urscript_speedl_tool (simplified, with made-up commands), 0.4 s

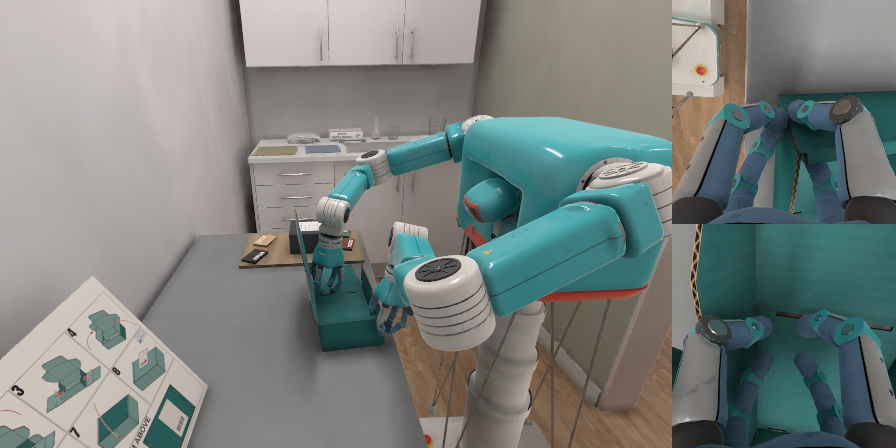R -36 535 817, -12 99 -3, 85 9 -52, 29, tips 0 -21 123, 22 0 123, 0 22 123, -21 0 123. L 102 532 640, -19 98 -9, -53 -18 -83, 8, tips 0 14 121, 5 0 118, 0 -8 119, -12 0 120. Base. Camera 1374, -1 40 92, 100 1 0

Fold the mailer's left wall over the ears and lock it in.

right: speedl(in_tool([0.000, 0.000, 0.000, 0.00, 0.00, 0.00]), a=5)
right: rq_move(215)
right: set_thumb([0.000, 0.012, 0.000])
right: set_index([-0.011, 0.000, 0.001])
right: set_middle([0.000, -0.011, 0.001])
right: set_ring([0.012, 0.000, 0.001])
left: speedl(in_tool([0.000, 0.000, 0.000, 0.00, 0.00, 0.00]), a=5)
left: rq_move(254)
left: set_thumb([0.000, 0.000, 0.000])
left: set_index([0.000, 0.000, 0.000])
left: set_middle([0.000, 0.000, 0.000])
left: set_ring([0.000, 0.000, 0.000])
set_base([0.000, 0.000, 0.000])
